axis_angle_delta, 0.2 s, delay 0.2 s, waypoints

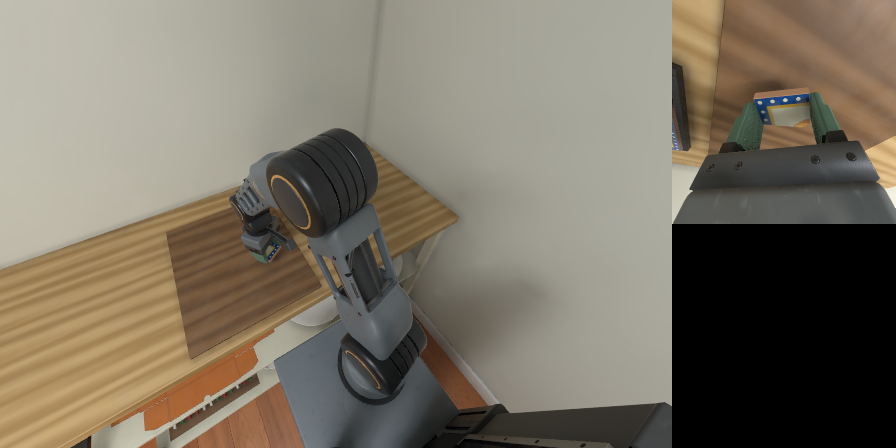R 448 100 65, 0 0 -100, -63 78 0, 59. Base. Camera 7 127 646, 56 -33 -76, -51 -86 0

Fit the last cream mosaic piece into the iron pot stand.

position: 2.0 -4.5 0.0; rotation: 0.01 0.00 -1.00 34.2; gripper: 5.5
base: 0.0 0.0 0.0
